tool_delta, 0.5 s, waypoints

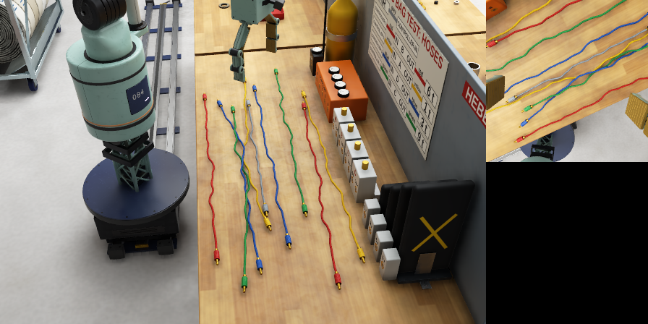R 3 798 1373, 0 100 0, -51 0 -86, 176. Base. Camera 1895, -3 65 76, 100 4 0

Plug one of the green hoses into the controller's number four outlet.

R500500554500500500501 B500500500
